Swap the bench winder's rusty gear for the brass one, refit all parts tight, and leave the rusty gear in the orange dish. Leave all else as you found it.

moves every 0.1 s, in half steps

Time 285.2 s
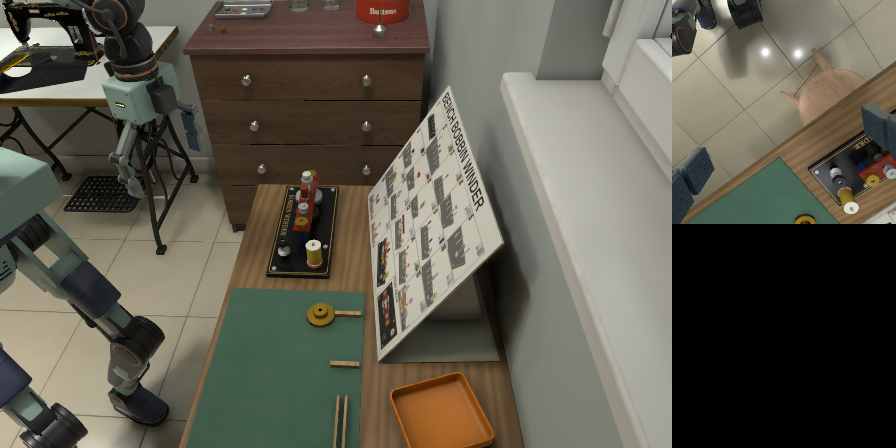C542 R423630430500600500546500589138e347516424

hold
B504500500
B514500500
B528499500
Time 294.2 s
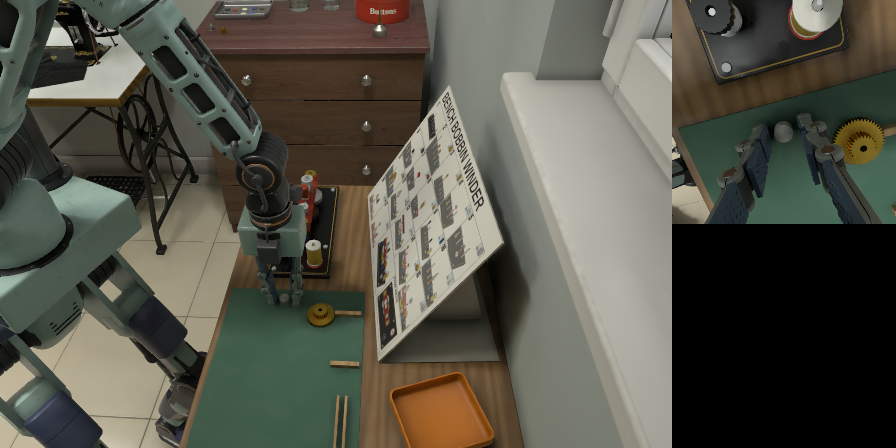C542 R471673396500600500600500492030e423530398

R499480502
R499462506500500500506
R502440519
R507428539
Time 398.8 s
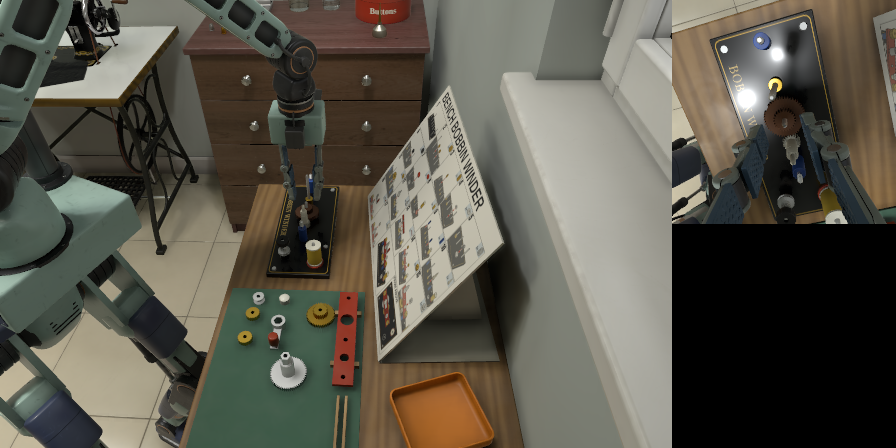C542 R478659451500600501600500493036e423532412

R501538498
R502542501
R500534500
R500520500
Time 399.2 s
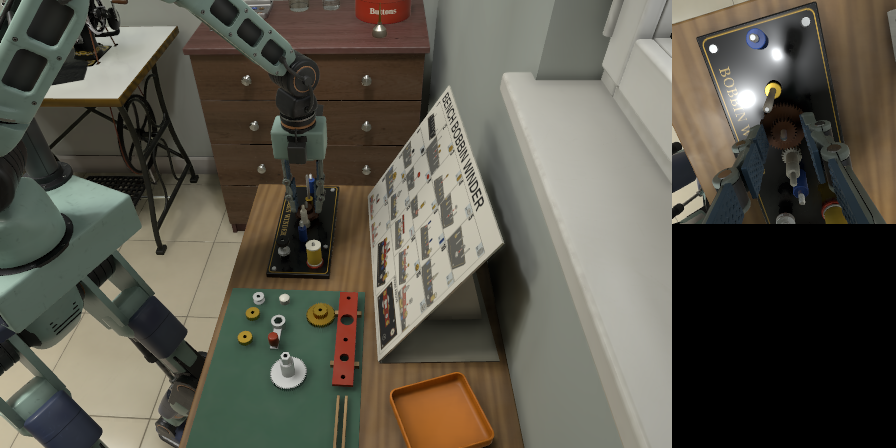C542 R478667451499600500600501493036e427535414

hold
hold
R500500500500500500464
hold
hold
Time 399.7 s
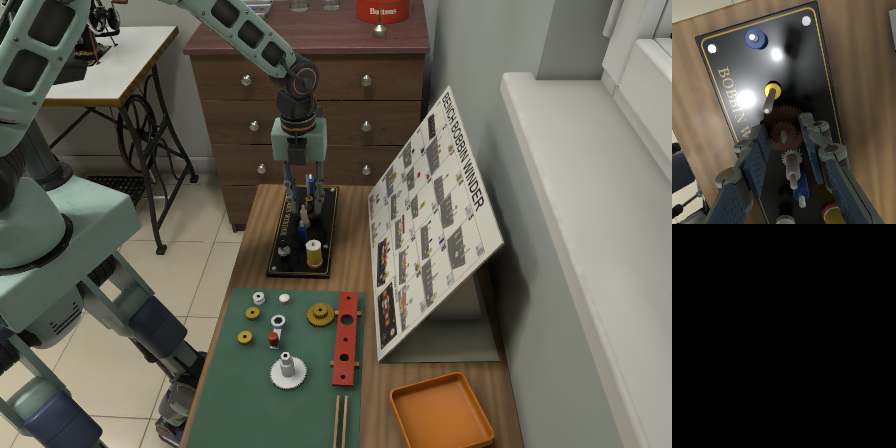C542 R479667451500600500600500493029e428536414

hold
hold
hold
hold
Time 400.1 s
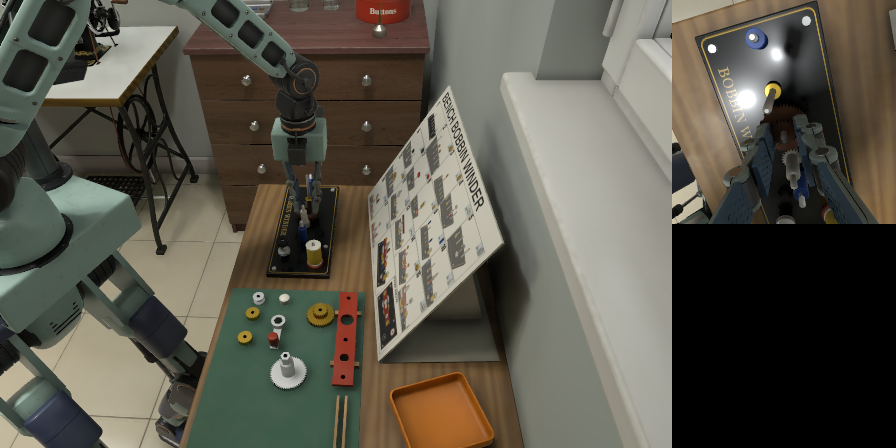C542 R479667451500600500600500493022e428536414

hold
R500488500
R500476500
R500460500
R500448500
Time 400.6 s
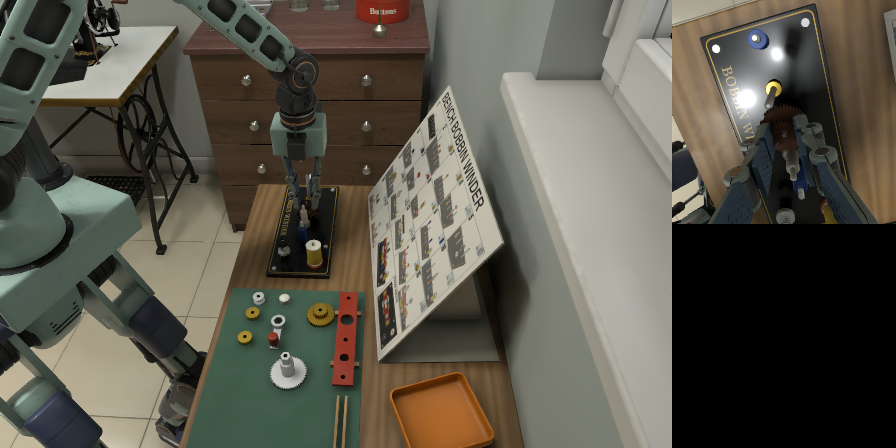C542 R479663451500600500600500493022e426534413

R500442500
R502440496500498500500
R503434481500488500500
R504438462500478500500
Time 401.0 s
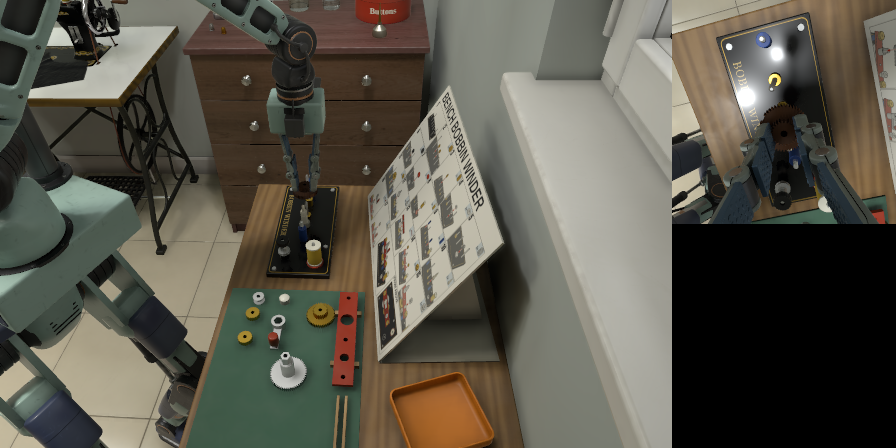C542 R479650449500600500600500497022e419528410

R508454432500472500500
R512476407499472502500
R514494395499472502500
R514506395500472500500e497498449
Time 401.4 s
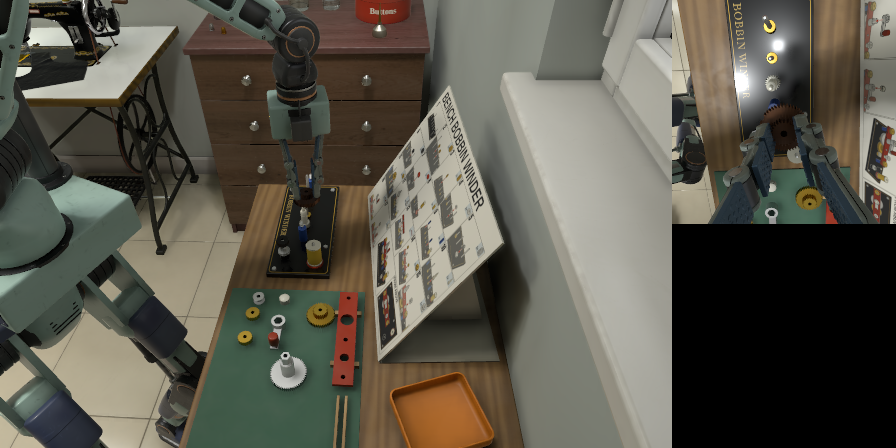C542 R481644431500600501598500518022e415525401

R513510396500472500500
R514510395497472501500
R514510395498472499500
R514510395498472499500
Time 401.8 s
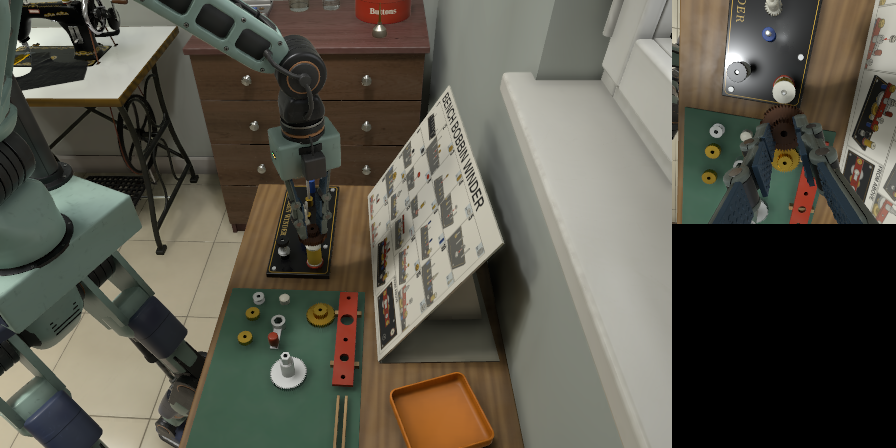C542 R485646408500600500592500538022e415525390

R513512396500472500500
R514512395500472500500
R514510395498472499500
R514510395498472499500
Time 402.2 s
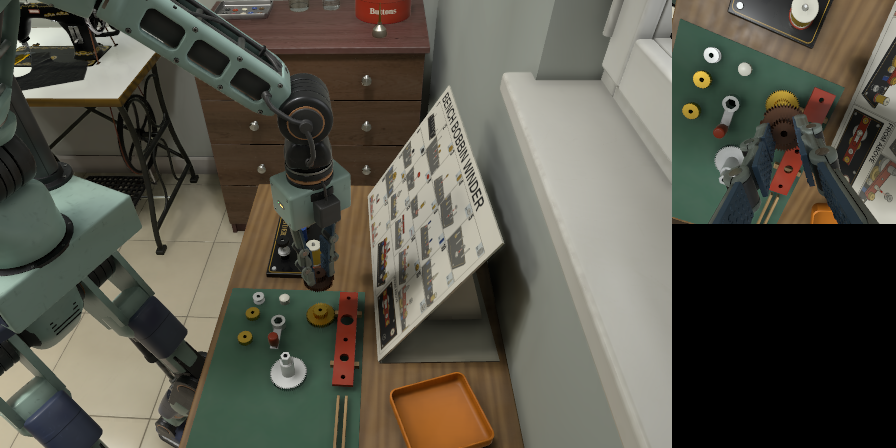C542 R488649385500600501582500557022e416528380

R516510396498472499500
R518510395500472500500
R529510400500472500500e519534442
R545510408498472499500e528544442
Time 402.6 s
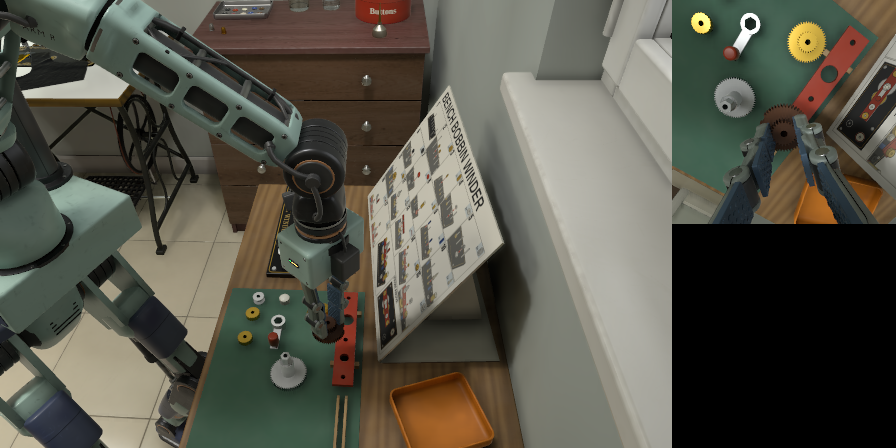C542 R491651365499600501570500571022e419533368

R564510420498472499500e540554453
R578510432498472499500e551564463
R591510446498472499500
R596514457498472499500
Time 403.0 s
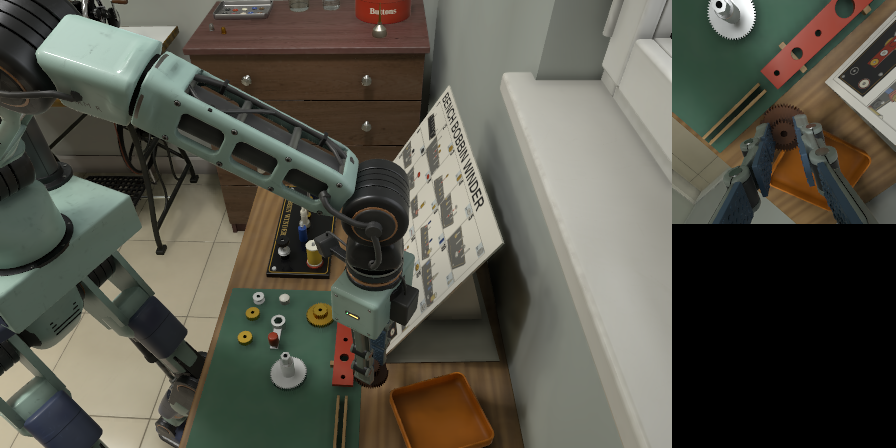C542 R506653348499600500553500585022e430548359

R593528464499472497500
R584546469499472497500
R556564479499472497500
R530572491499474497500
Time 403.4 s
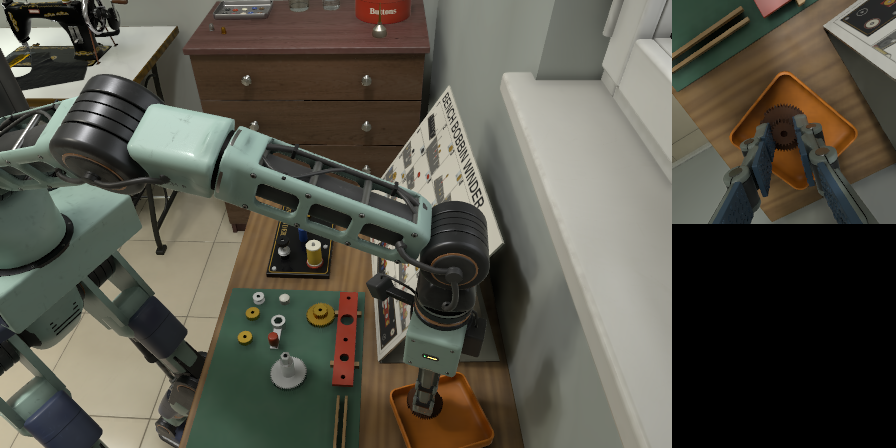C542 R526663340498600501532500595022e444570358

R513554497499484497500
R504530500
R499510502
R499504502
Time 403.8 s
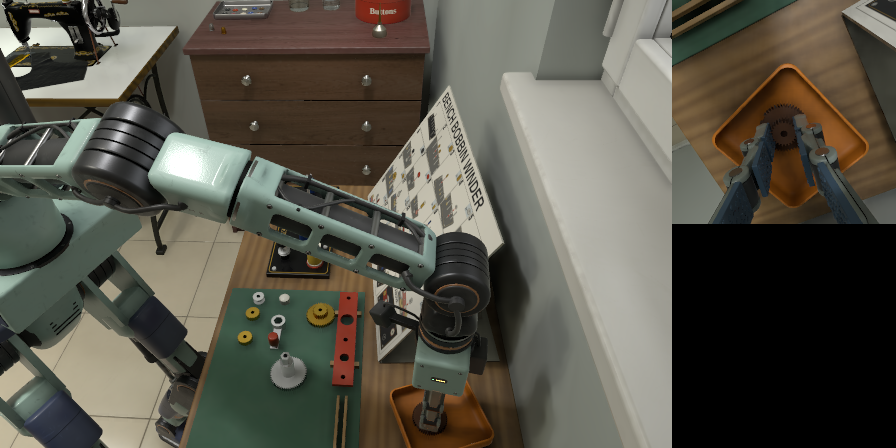C542 R527671339500600500525500597022e445575357

hold
hold
R500500500
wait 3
R500500500500500500513
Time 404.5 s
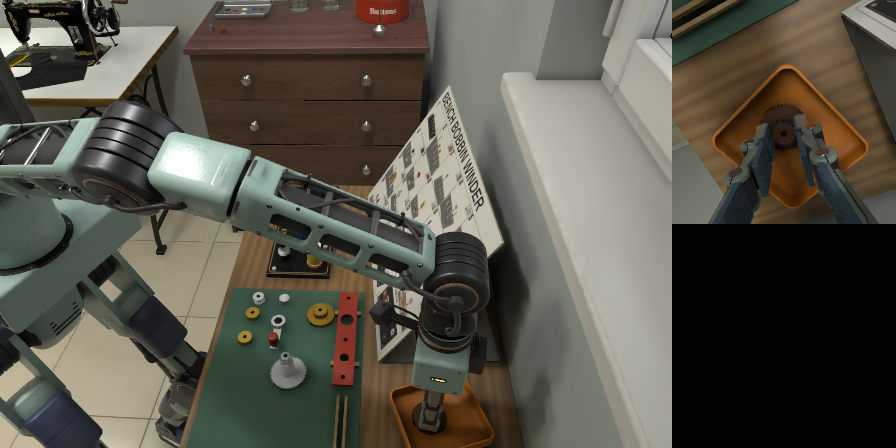C542 R527671339500600500525500597022e445575357

hold
hold
hold
R500496500
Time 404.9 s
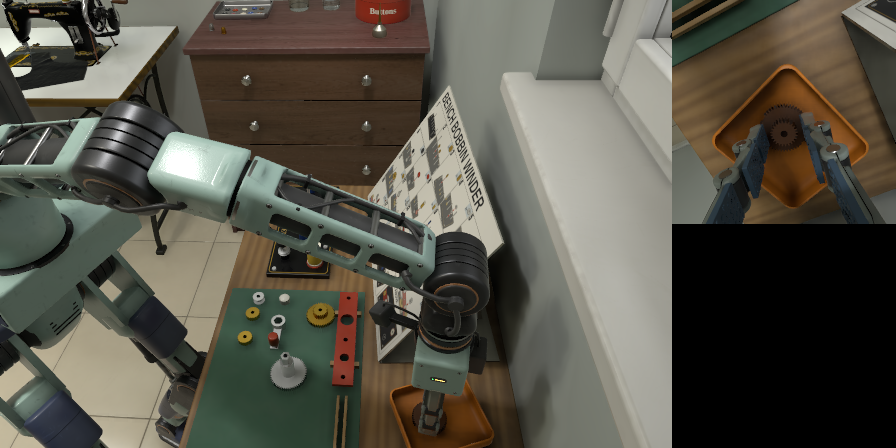C542 R527671339500600500525500597035e445575357

R500484500
R492468503
R474450511
R451448522
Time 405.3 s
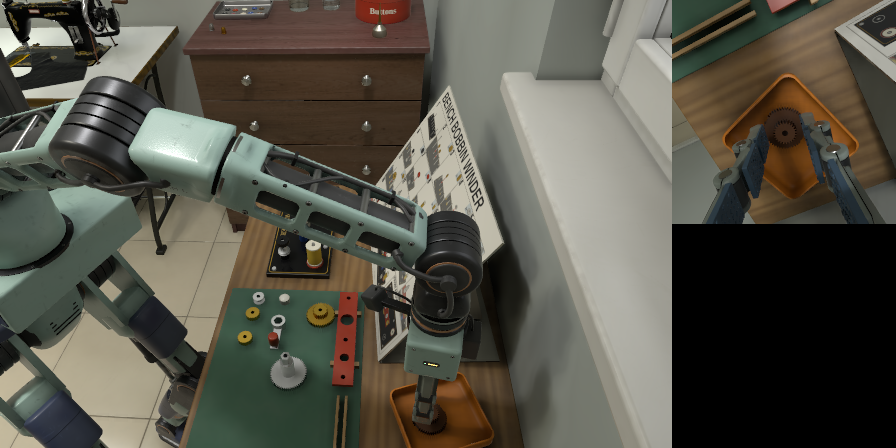C542 R525665341500600500525500597035e443568357

R425466531
R408488538
R404498543
R410504553
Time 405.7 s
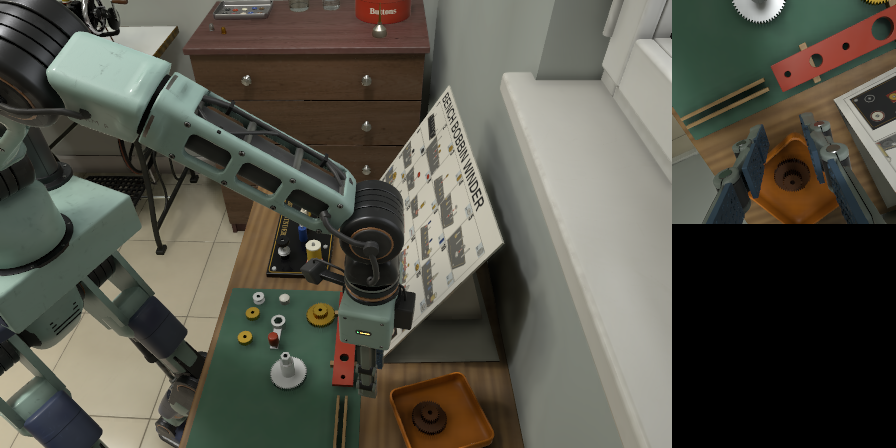C542 R504660350501600500525500597035e430548358

R419506566
R432506575
R450506589e479466532
R466506597
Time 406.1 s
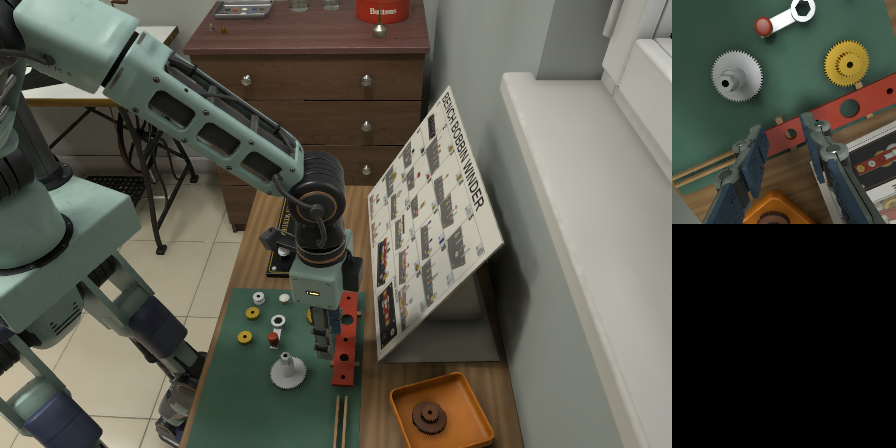C542 R491662367500600500525500597035e422537365

R477506601
R485510596
R489520573
R494524546
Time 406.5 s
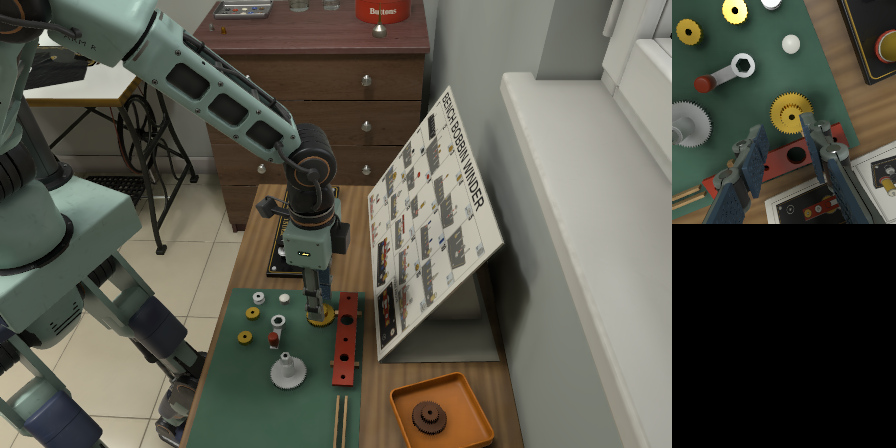C542 R487665385500600500525501597035e424535374

R498516521
hold
hold
R499512497
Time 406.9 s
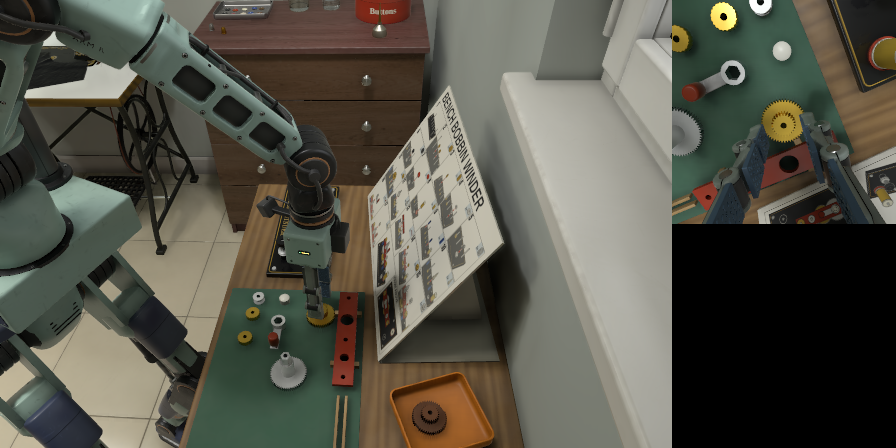C542 R487666387500600500525500597035e425535375

R498522499
R500524500
R501518498
R501510498
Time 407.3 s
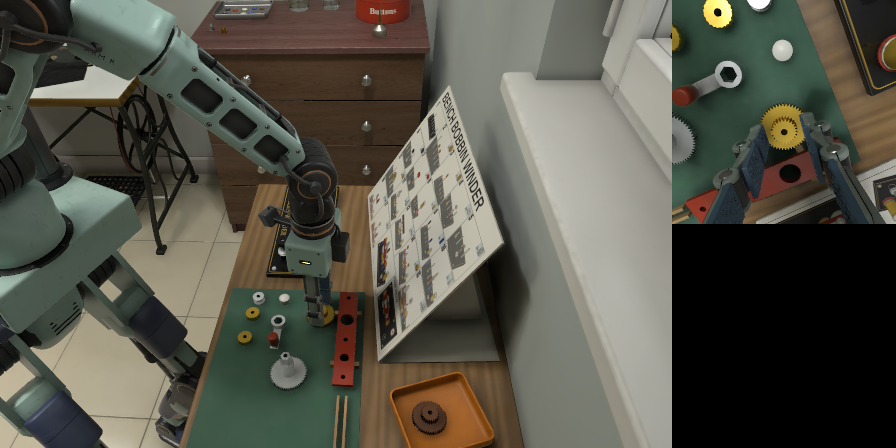C542 R487671387499600500525500597035e427537374

hold
hold
R500500500500500500464
hold
hold
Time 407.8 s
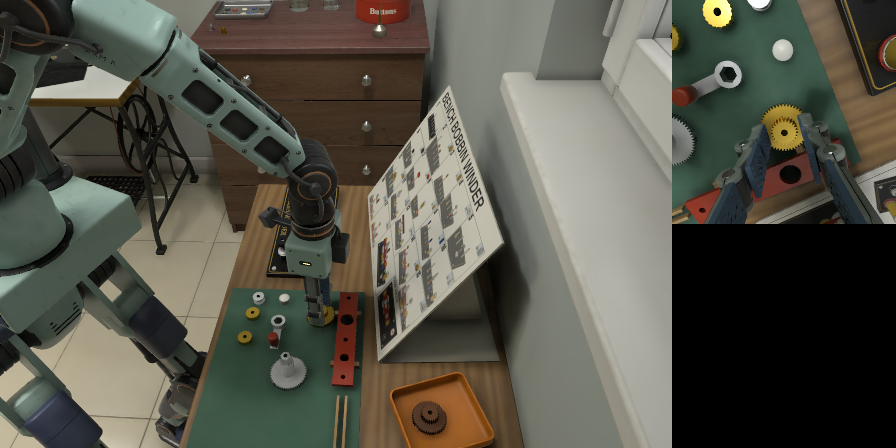C542 R487671387499600500525500597027e428538374

hold
hold
hold
hold
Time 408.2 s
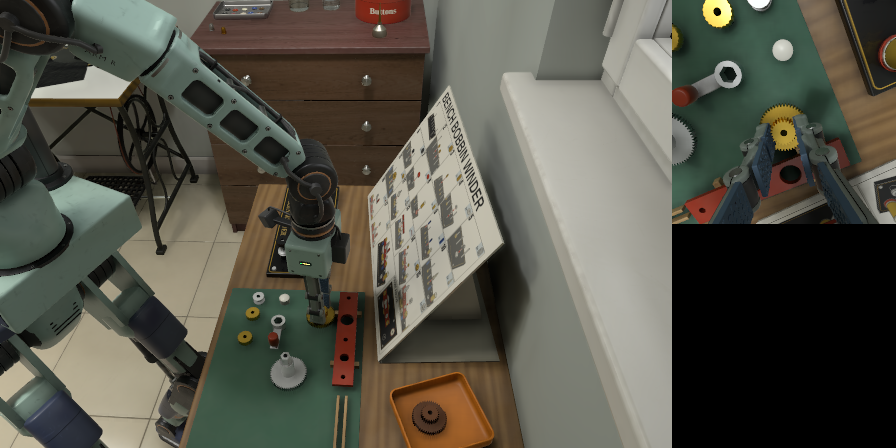C542 R487671387499600500525500597022e428538374

hold
R500492500
R499482502500504500500
R499462502500522500500
R499444506500542500500
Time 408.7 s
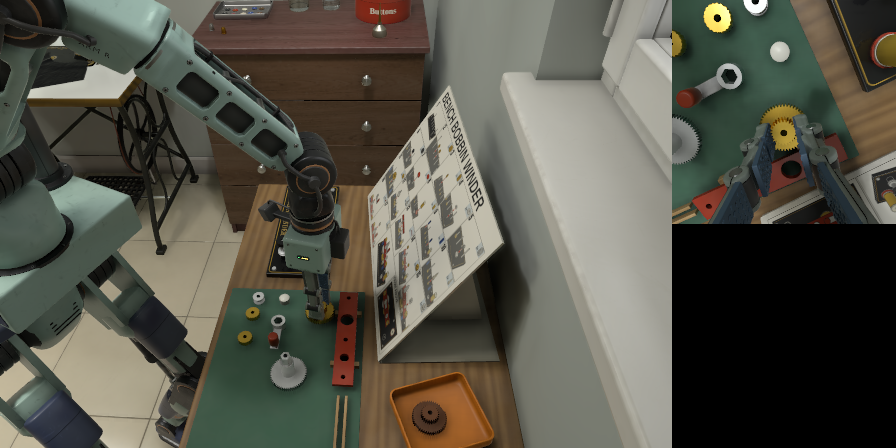C542 R487667387499600500532500595022e425535376

R497432528500550500500
R494432555500552500500
R490448576500552500500
R488466588500552500500
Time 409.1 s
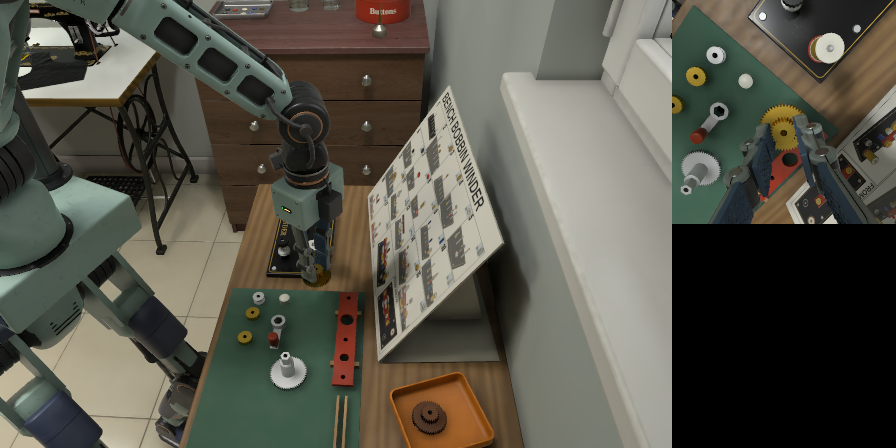C542 R486654398500600500566500575022e418528385

R488480593499552502500
R489484596500552500500
R488488597500552500500e497496541
R487488595500552500500e500498540
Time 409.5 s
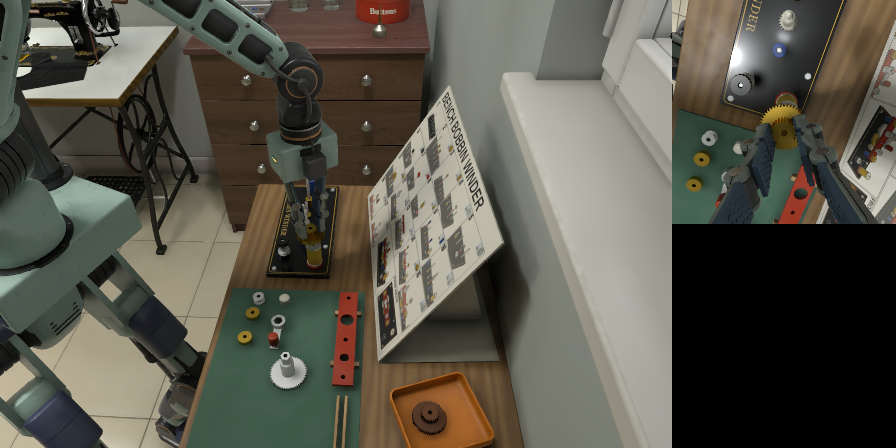C542 R483650419500600500590500544022e417526396

R489488596502552501500
R488488597503552499500
R489494596501552498500
R489500591500548500500
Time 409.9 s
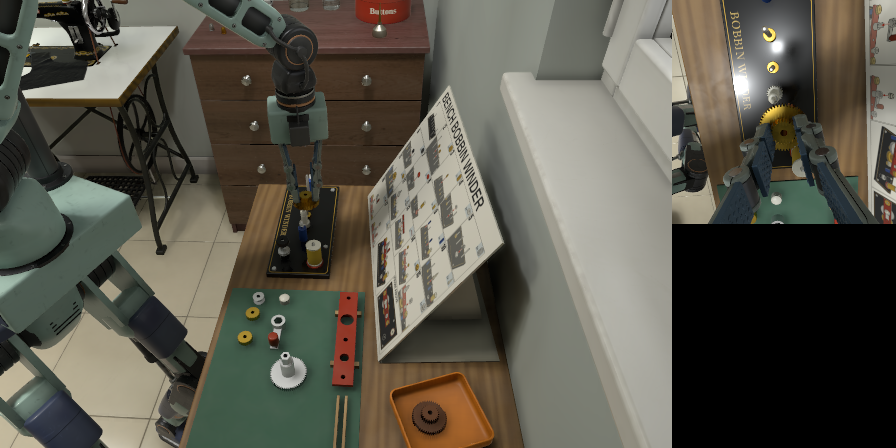C542 R480648437500600500599500511022e417526406

R490516571500530500500
R494528546
R499520520503502499500
R500506504
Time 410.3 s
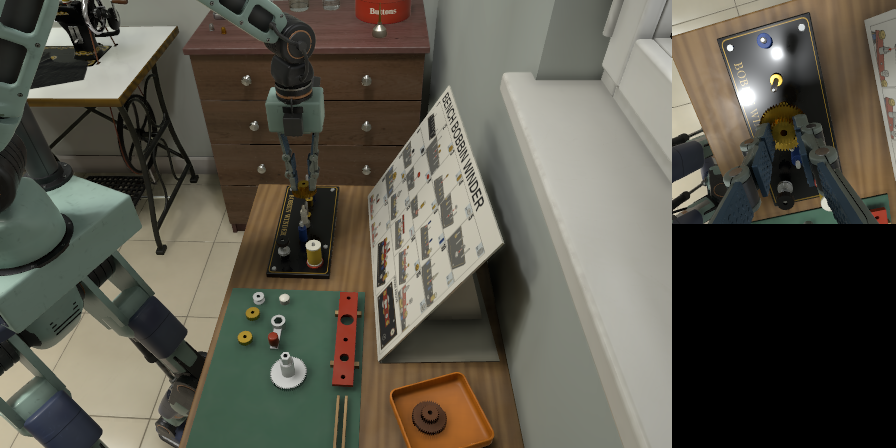C542 R478652451500600500600500493022e419529413

hold
hold
R500514500
R501530498
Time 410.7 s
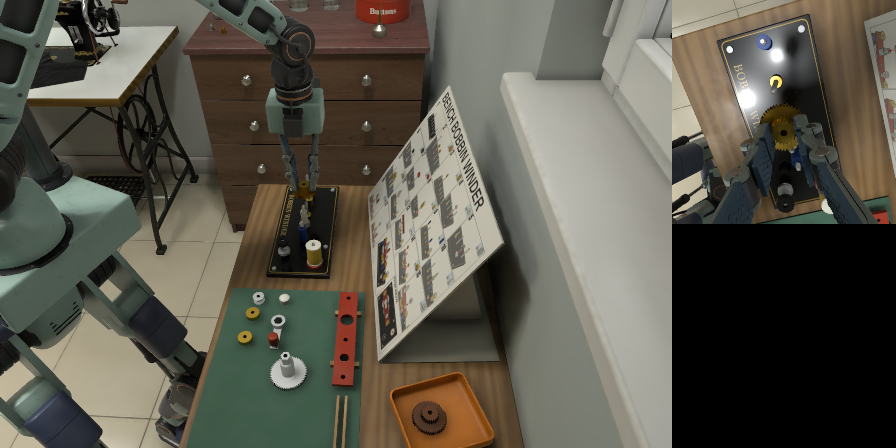C542 R478653451500600501600500493022e420529413

R501538498
R500538500
R499538502
R500536500
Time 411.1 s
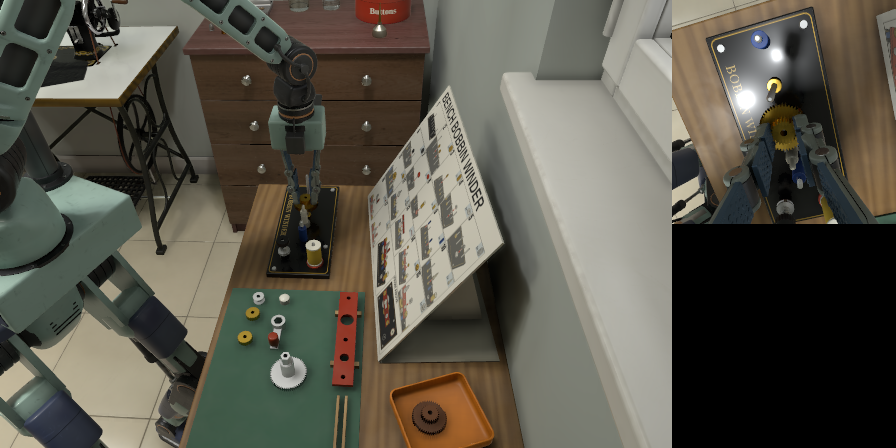C542 R478662451500600501600500493022e424533414

R500530500
R498524499
R500514500
hold
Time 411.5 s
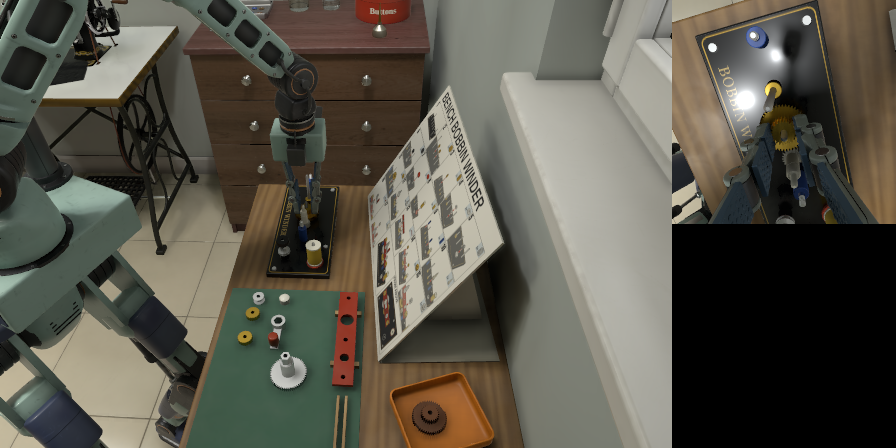C542 R478667451500600501600500493022e426535416

hold
R500500500500502500513
hold
hold
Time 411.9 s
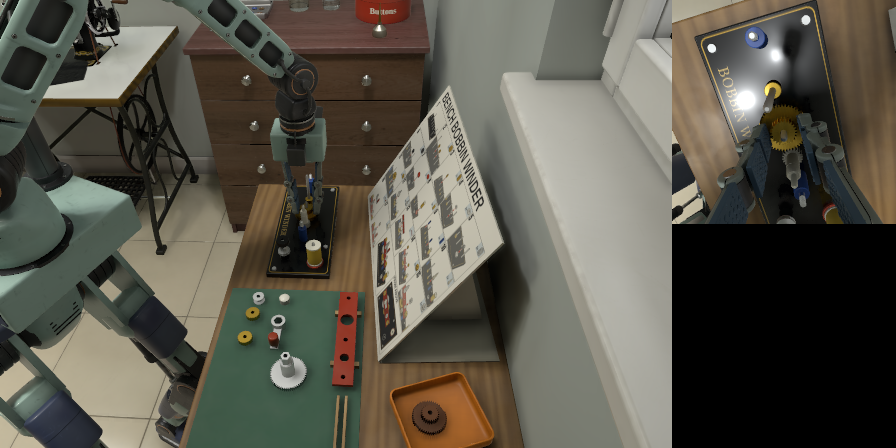C542 R478667451500600501600500492035e426535416

hold
R500494500
R500486500
R500476500
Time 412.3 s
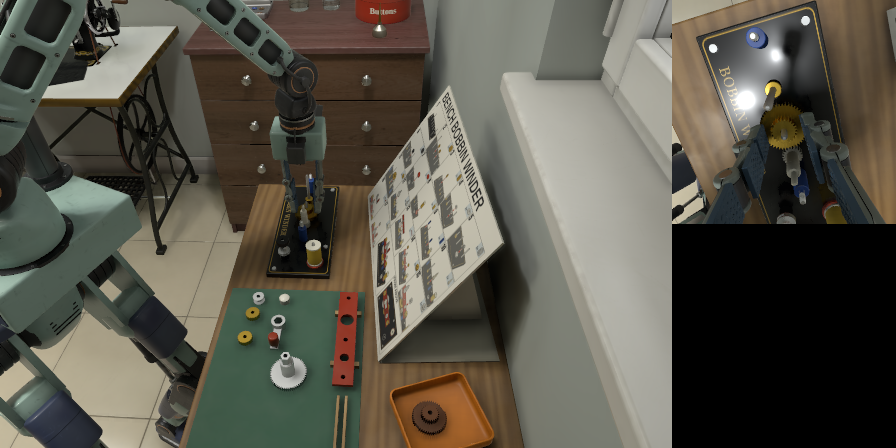C542 R478667451500600501600500492035e426534416

R500466500
R499454488500500500496
R500444466
R498450438
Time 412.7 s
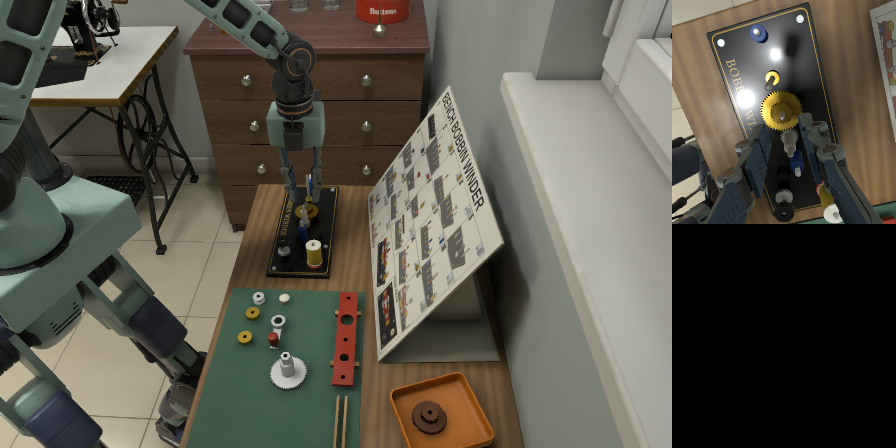C542 R478656447500600501600500492031e420530412

R497470415
R495488401499498502500
R493498395
R495502396e487490455
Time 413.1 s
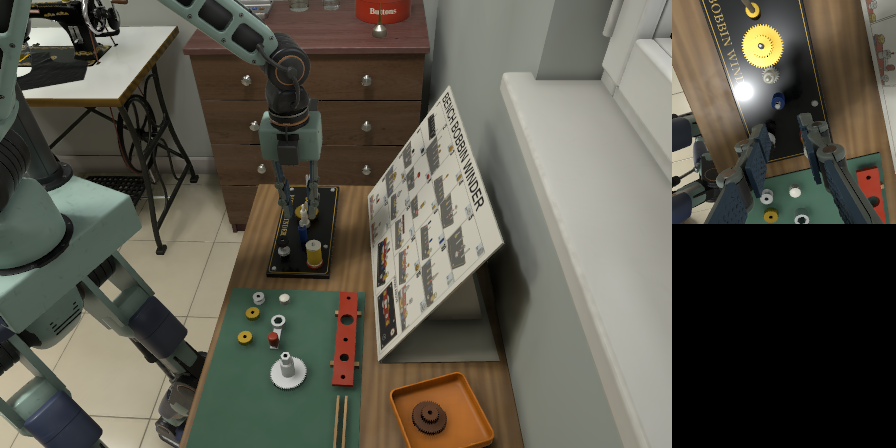C542 R477652427500600501600500493031e415525403

R496504394e489492456
R496504394e490494459
R495504396
R496502394
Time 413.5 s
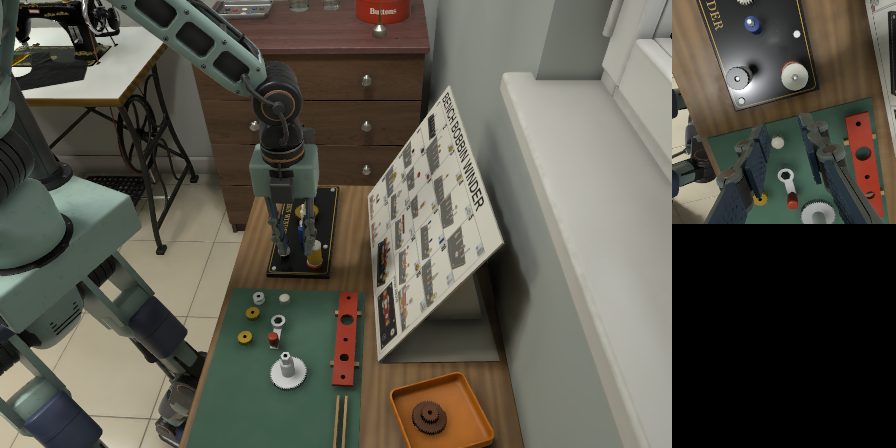C542 R477653404500600501600500493031e413524393

R494502393
R495502396
R496502399
R495504396
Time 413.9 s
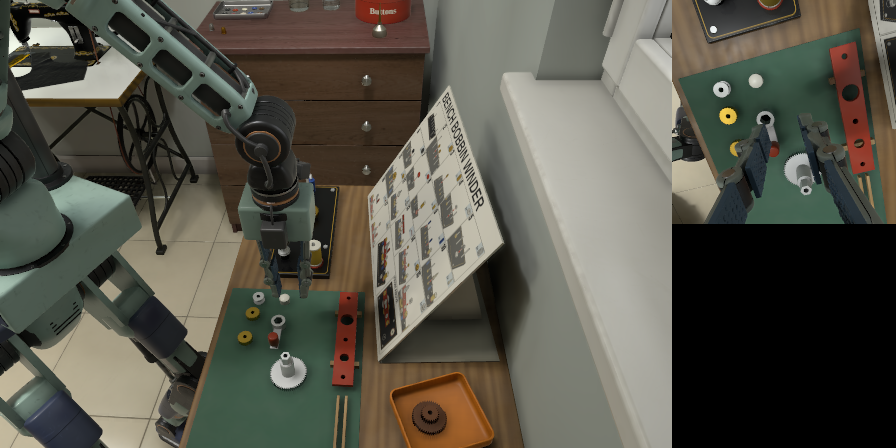C542 R476653381500600501600500493031e411524385

R495504396
R496512408
R497524431
R500522457
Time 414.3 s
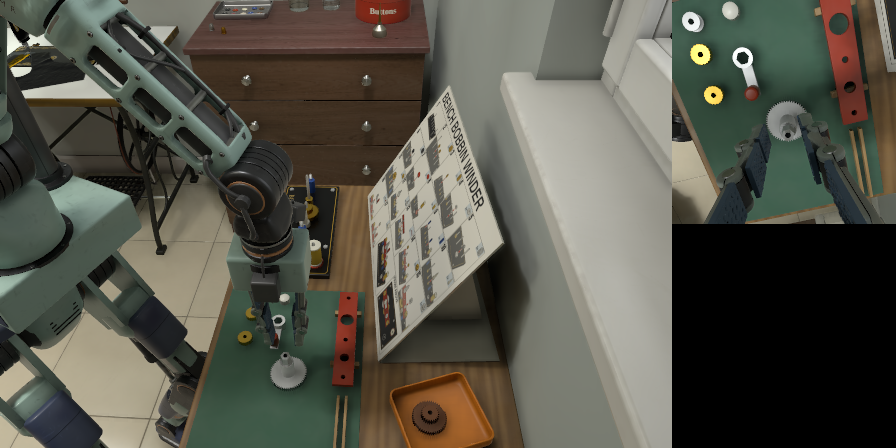C542 R475656361500600501600500493031e413526377

R500512482
R499502497
hold
hold
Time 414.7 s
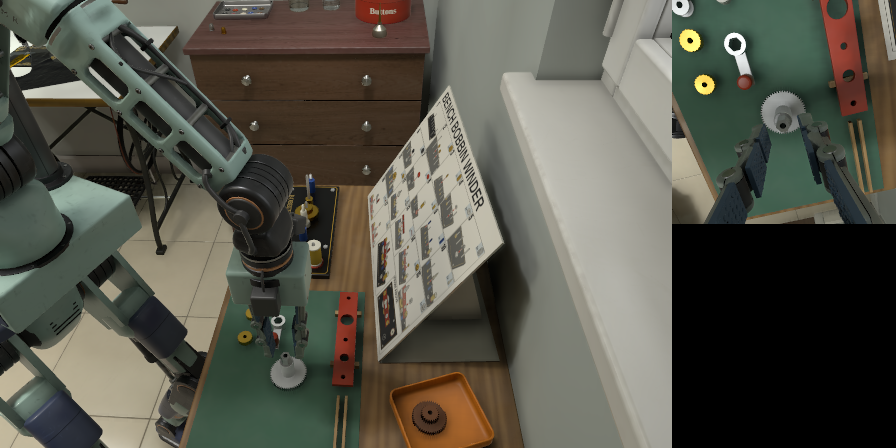C542 R475658359500600501600500493031e414527376

R499514502
R499530502
R499538502
R500536500
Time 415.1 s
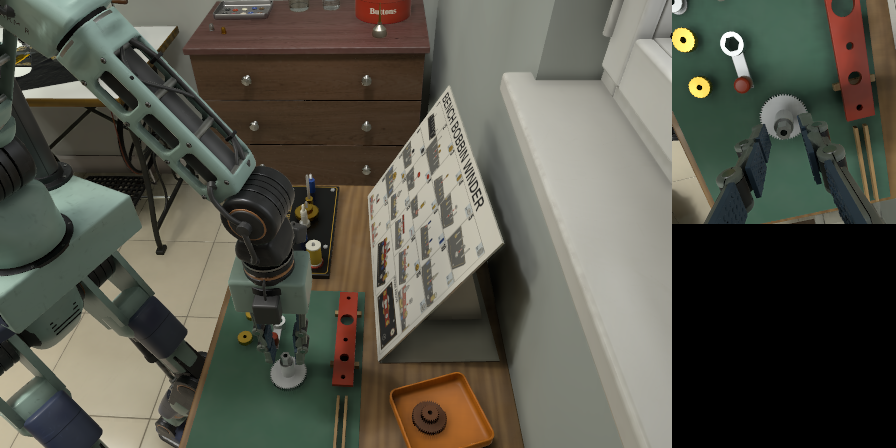C542 R475662359500600501600500493031e417529375

R500532500
R500524500
R500514500
hold
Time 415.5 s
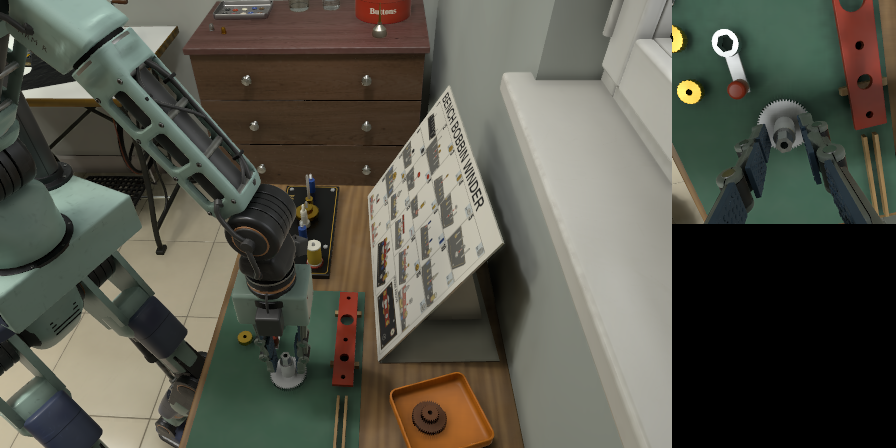C542 R475668359500600501600500493031e420532374

hold
R500500500500500500468
hold
hold
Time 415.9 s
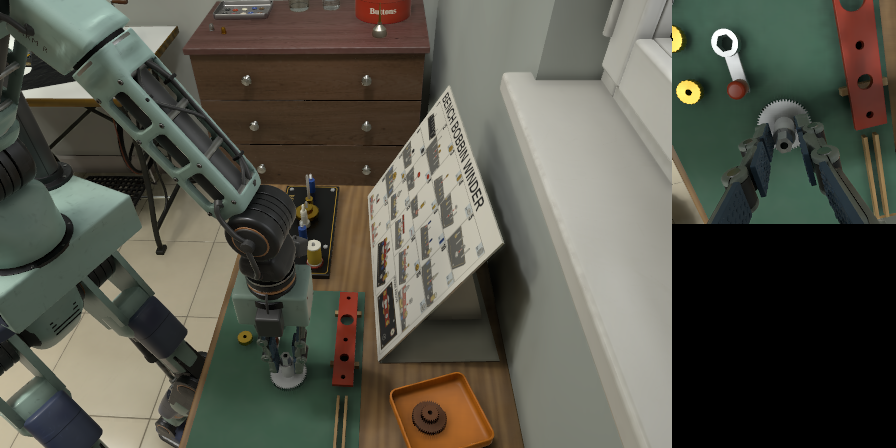C542 R475669359500600501600500493020e420532374

hold
hold
hold
hold
hold
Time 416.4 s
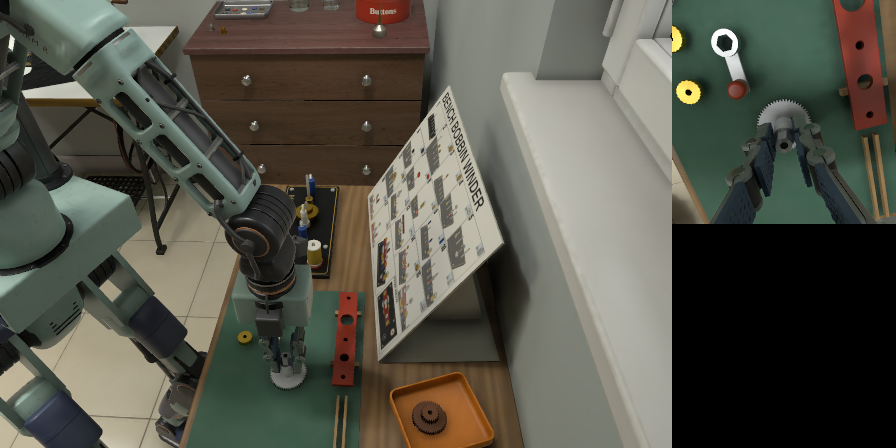C542 R475669359500600501600500493019e420532374

R500492500
R500480500
R500458509
R502442523
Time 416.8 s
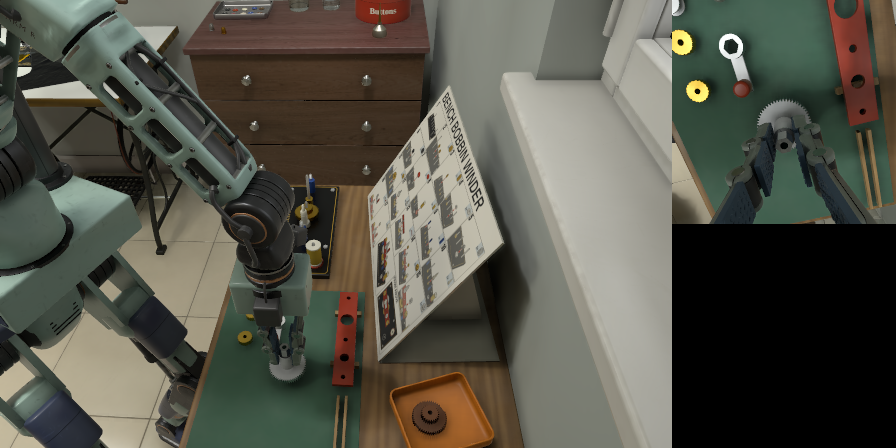C542 R475662360500600501600500493019e417529375

R502440553e466470532
R504448581e469474538
R505462599e480480544
R506476607e490486542
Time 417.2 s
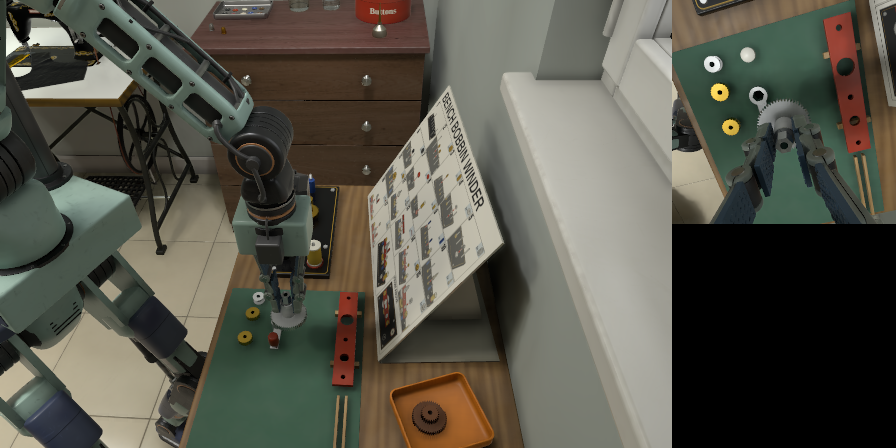C542 R476652378500600500600500493019e411524384

R507484609500500500500e495492540
R505486608
R505486608
R506486607
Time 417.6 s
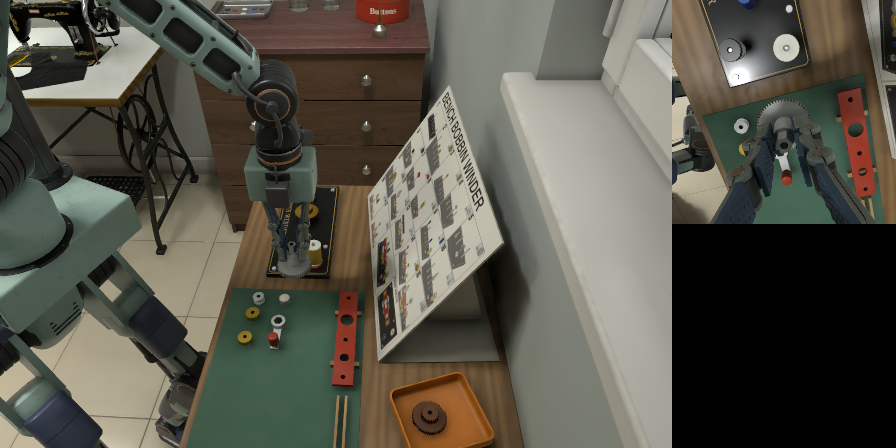C542 R477649402500600500600500493019e410522393

R507486609
R505486608
R506486607
R506486607
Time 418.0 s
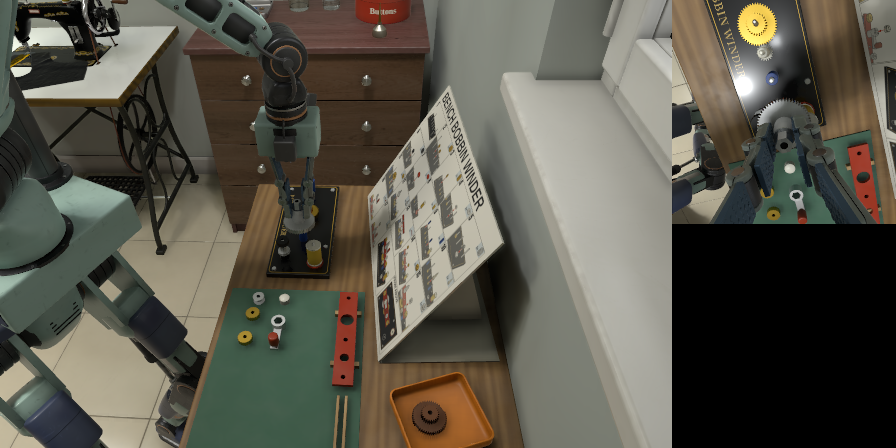C542 R478646426500600500600500493019e411523401

R506488607
R506488607
R506488607
R505490604
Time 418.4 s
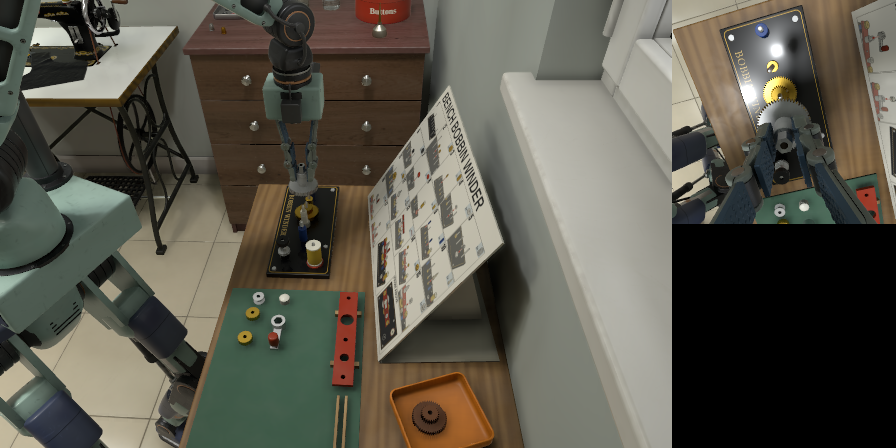C542 R479643450500600500600500493019e415526410

R505504586
R504516563
R501514532
hold
